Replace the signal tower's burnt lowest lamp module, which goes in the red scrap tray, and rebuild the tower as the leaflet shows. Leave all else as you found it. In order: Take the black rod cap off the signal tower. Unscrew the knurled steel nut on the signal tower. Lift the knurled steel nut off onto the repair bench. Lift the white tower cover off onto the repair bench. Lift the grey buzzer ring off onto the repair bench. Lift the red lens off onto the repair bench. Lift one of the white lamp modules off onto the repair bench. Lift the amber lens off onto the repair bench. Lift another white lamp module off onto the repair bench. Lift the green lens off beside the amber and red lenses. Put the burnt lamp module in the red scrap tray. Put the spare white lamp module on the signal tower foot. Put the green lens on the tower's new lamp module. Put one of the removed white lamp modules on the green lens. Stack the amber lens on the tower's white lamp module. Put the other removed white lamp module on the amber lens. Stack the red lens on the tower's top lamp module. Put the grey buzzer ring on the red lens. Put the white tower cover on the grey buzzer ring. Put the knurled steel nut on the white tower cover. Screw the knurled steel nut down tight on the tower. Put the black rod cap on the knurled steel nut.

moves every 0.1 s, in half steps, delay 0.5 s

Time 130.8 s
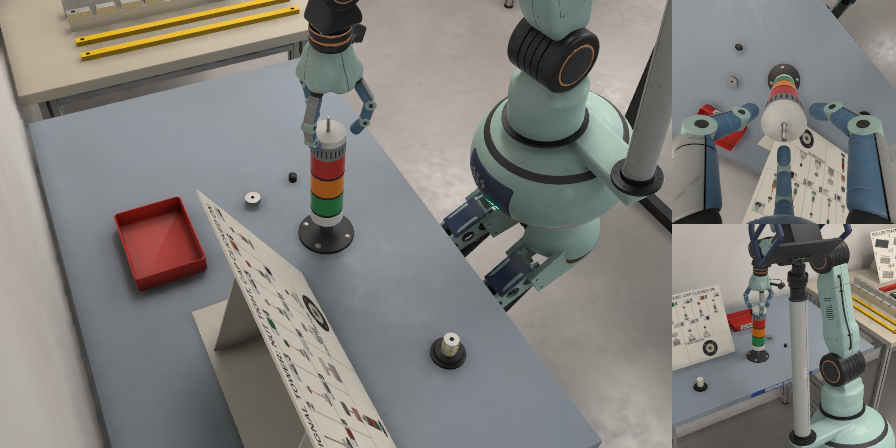C548 R499671457500600501555501417065t500460646i535520646m465520646e569587502

Rt500505500i496498500m504498500
hold
R500502500i496498500
Rt500504500i496498500m504498500
Rt500504500i496498500m504498500
Rt500504500i496498500
Rt500505500i496498500m504498500
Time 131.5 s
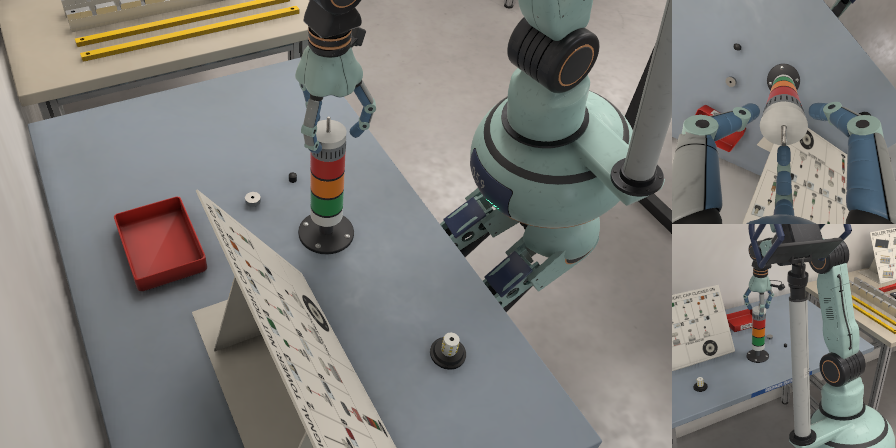C548 R499672457500600500555500417064t500460646i535520646m466520646e569587502

Rt500501500i500499500m501500500
Rt500503499i496497499m505497499
Rt500507498i491495497m509494497
Rt500509497i488493496m512493496
Ri489494496m511494496
R500488500
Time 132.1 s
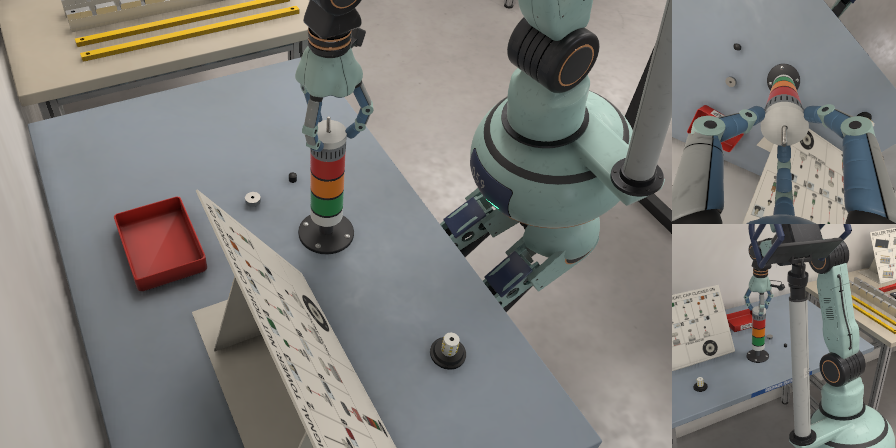C548 R499672457500600500555500417051t500467647i529517647m471517647e569587502

R500470500
R500446500
R500420500
R502414510
R506430531
R510460550
R513494563
R513530566
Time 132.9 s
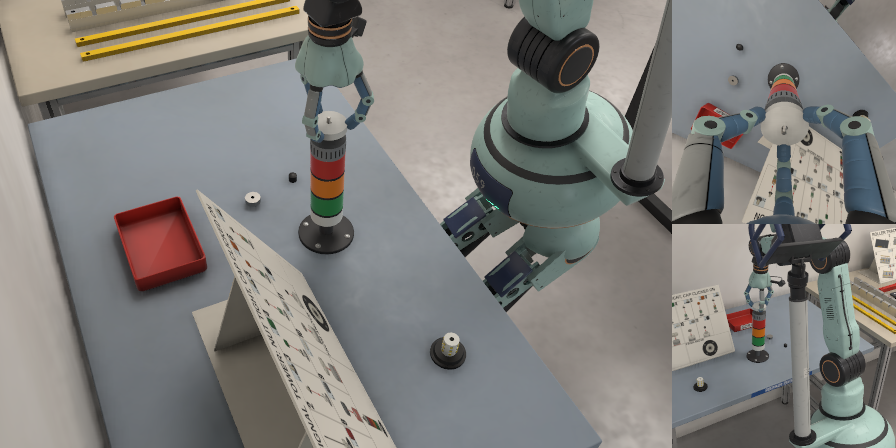C548 R499666457500600500555500417048t500468646i528516646m472516646e570587502

R510566557
R510588547
R508598540
R507598535
R507602532
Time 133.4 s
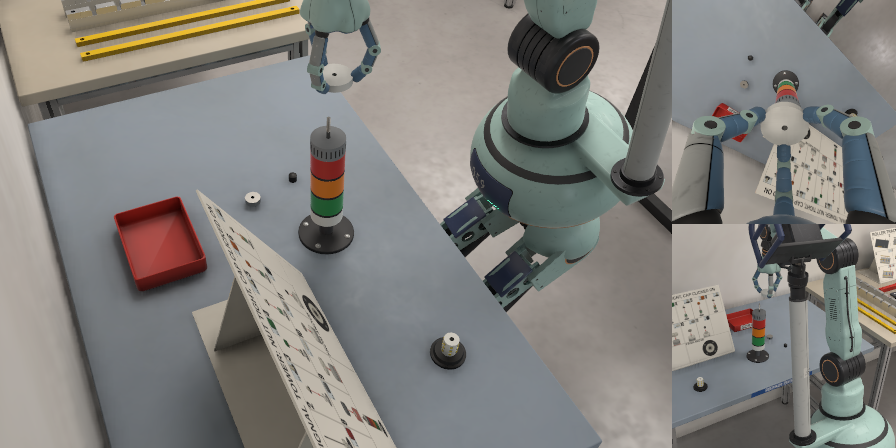C548 R501652467500600500555500417048t500468646i528516646m472516646e577584507

R507602532502502501500
R505598528
R506600524
R505604519
R504604514
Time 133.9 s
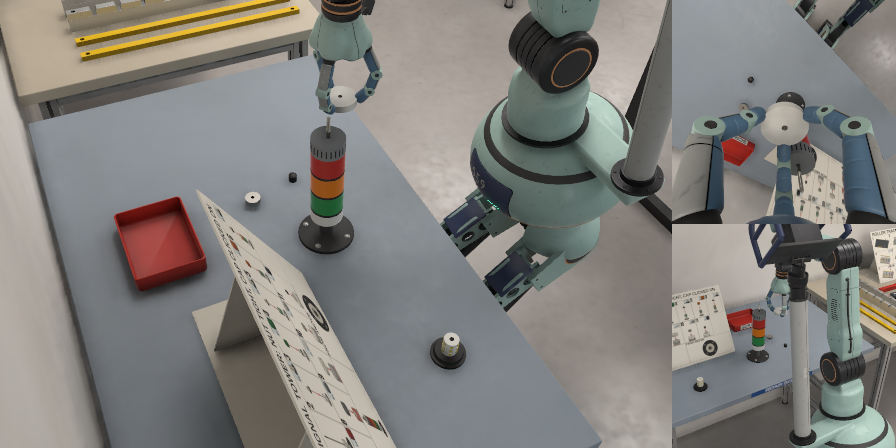C548 R503675479500600500555500417048t500468646i528516646m472516646e579583509

R502602510
R502588504
R502568501
R502550501
R500532500
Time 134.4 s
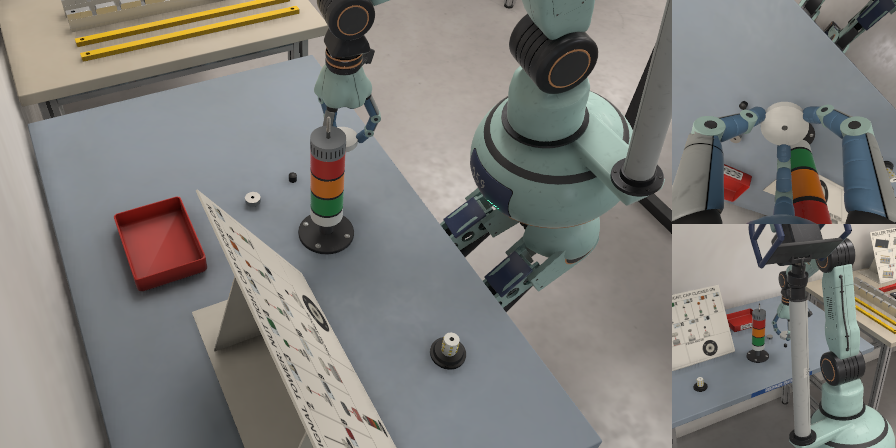C548 R505700486500600501555500416048t500468646i528516646m472516646e569586506

R500520500
R500514500
R500508500
hold
hold
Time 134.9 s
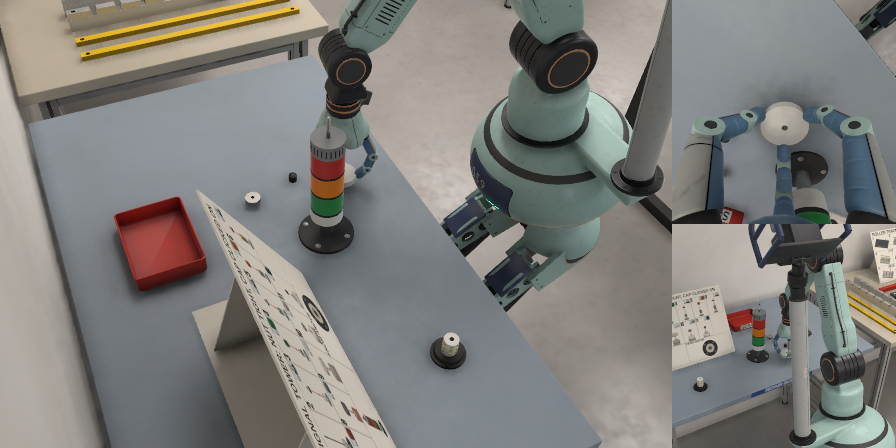C548 R505725487500600501555500416048t500468646i528516646m472516646e555593501

Rt500506499i492495498m508496498
R500500500t500502499i497498499m503499499
Rt500499500i501501500m499501500
R500496500t500497500i503502500m497502500
R500480500t500495500i504503500m496502500
R498458499t500492500i506503500m494503500
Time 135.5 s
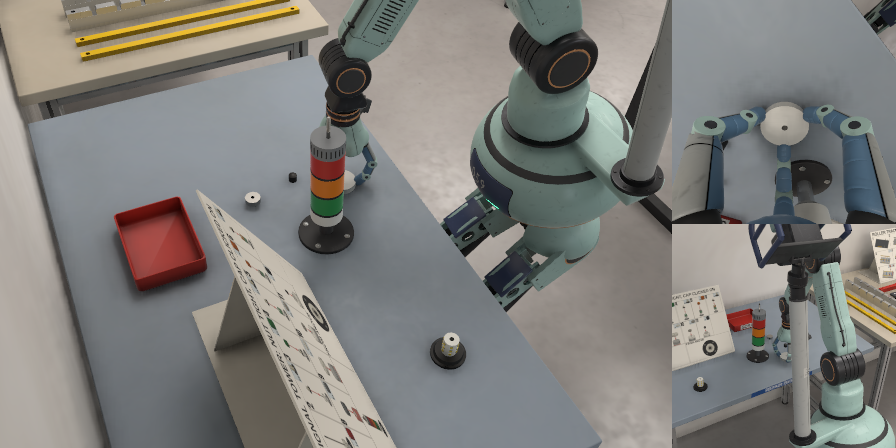C548 R505728487500600501555500416048t500468646i528516646m472516646e553595501

R494430492t500495500i504502500
R487406484t500497500m497502500
R484396479
R481398476
R476398472
R476400470
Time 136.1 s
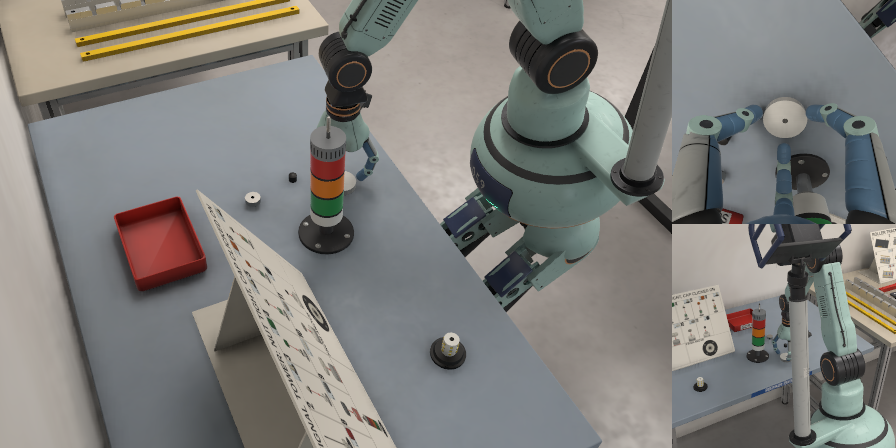C548 R505725487500600501555501416057t500464646i532519646m469518646e556593502

R471400466498500499500
R469404462
R470416452
R475430443
R500458428
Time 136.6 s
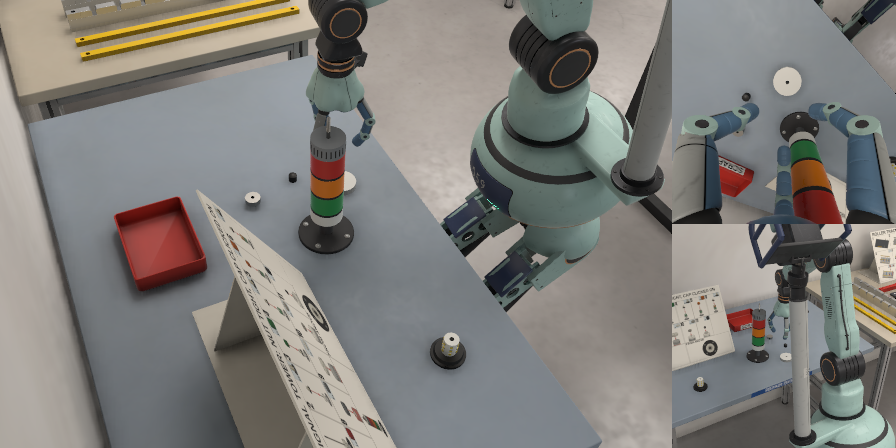C548 R501697482499600501555501416065t500460646i535520646m465520646e569587505

R528486422
R533514439
R521532465
R508534484
R504526495
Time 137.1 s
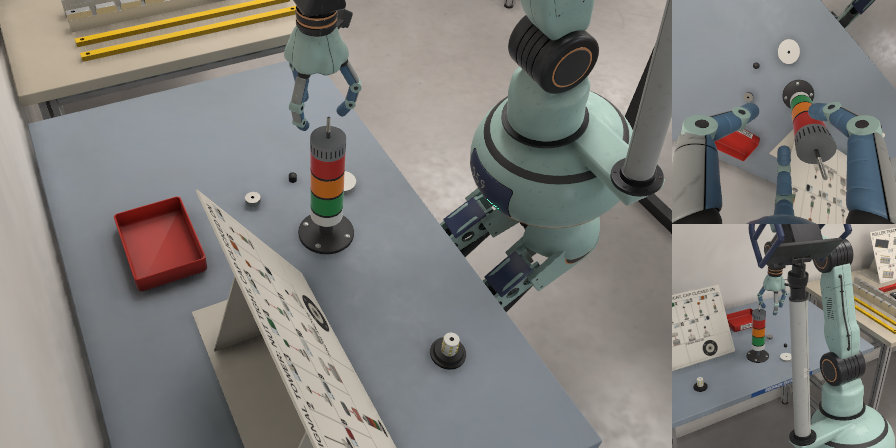C548 R493672470500600500554500416065t500460646i535520646m465520646e569587504

hold
R499504502
hold
hold
hold
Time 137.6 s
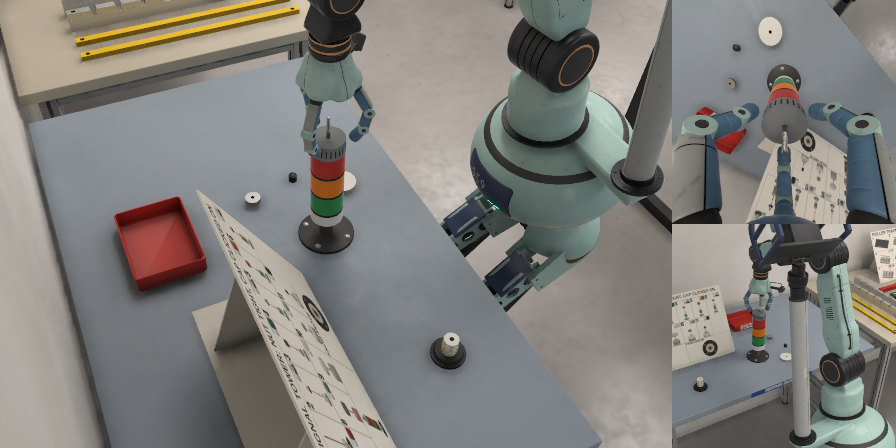C548 R499675457500600500555500416065t500460646i535520646m465520646e568587501

Rt500505500i496498500m504498500
hold
Rt500505500i496498500m504498500
Rt500505500i496498500m504498500
Rt500505500i496497500m504498500
Rt500505500i496497500m504498500
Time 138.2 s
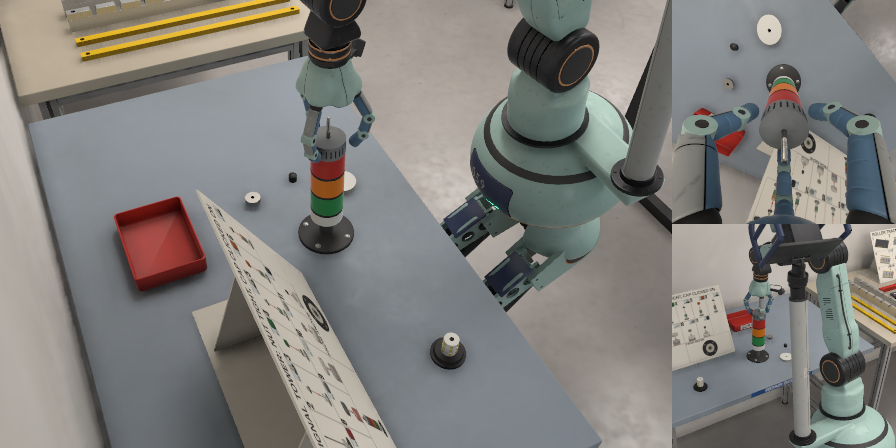C548 R499677457500600500555500416065t500460646i535520646m465520646e568588501

Rt500499500i496497500m499500500
Rt500503499i496498499m503498499
Rt500507498i492496498m508495498
Rt500510497i490494496m512493496
R500498500i490494496
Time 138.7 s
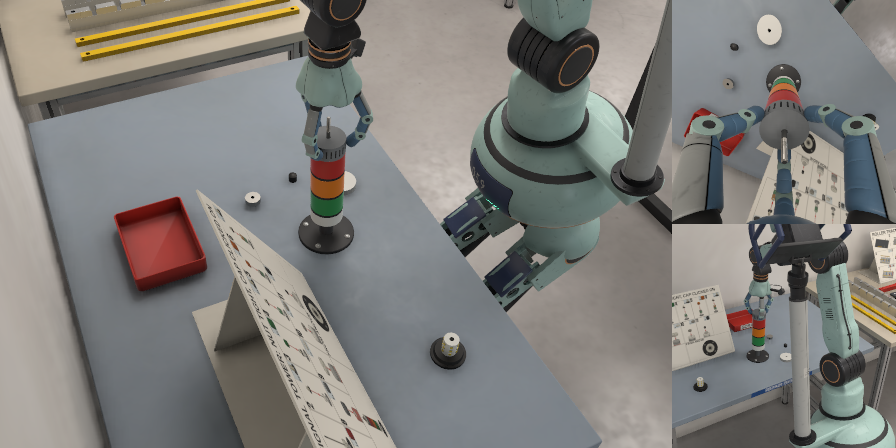C548 R499677457500600500555500416052t500467647i529517646m470518646e568587501

R500480500
R500458500
R500430500
R500408500
R501398498
R507406501
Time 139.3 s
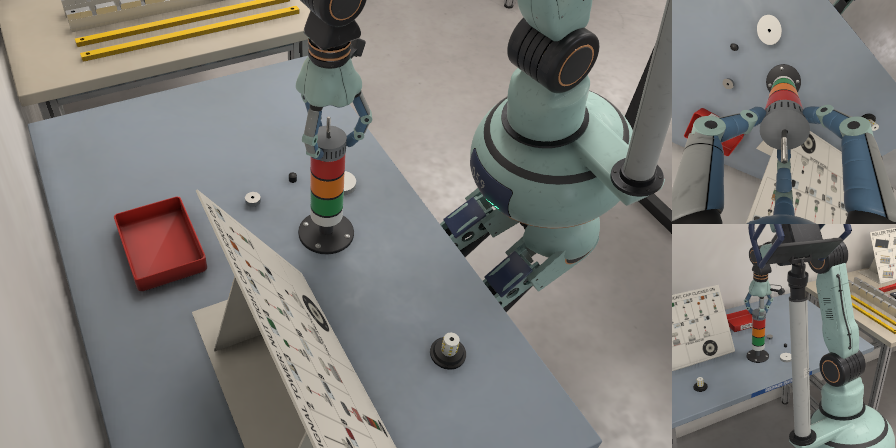C548 R499676457500600500555500416048t500468646i528516646m471516646e568587501

R526428509
R550456515
R563492518
R563526518
R551564517
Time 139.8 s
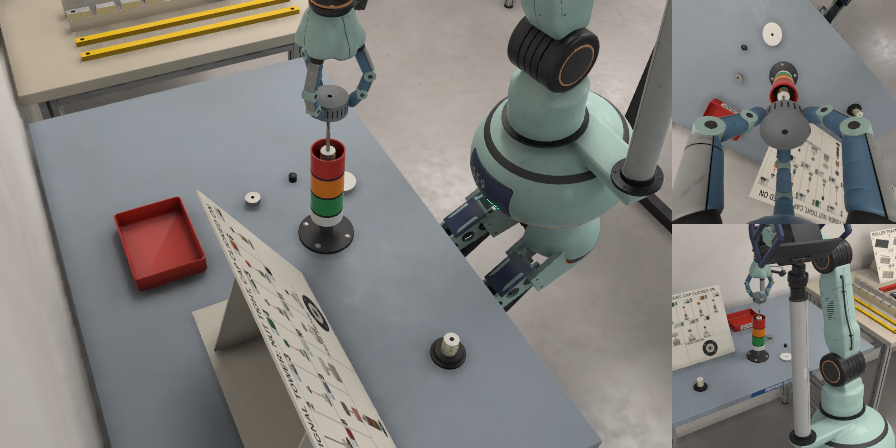C548 R499654457500600500554500416048t500468646i528516646m471516646e572586503

R541588513
R534600510
R529602509
R526600509i490493497m511495497
R525604510
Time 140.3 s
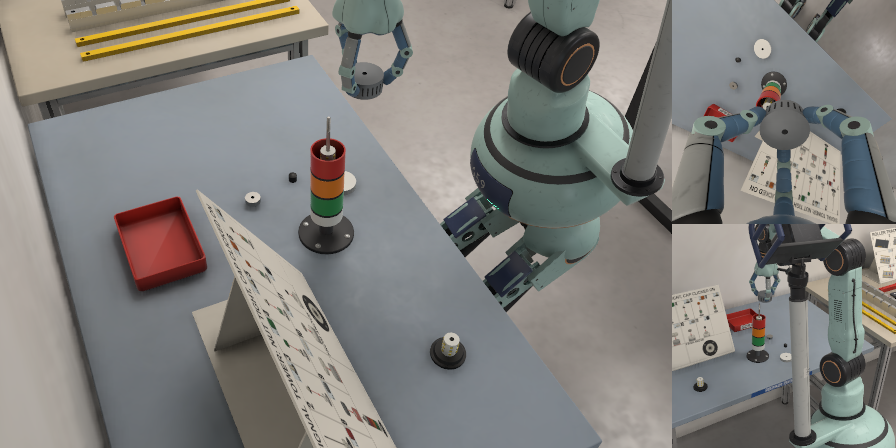C548 R513651461499600500554500416048t500468646i528516646m471516646e582583510

R524600509
R525600508
R525604508
R524602509
R520600507
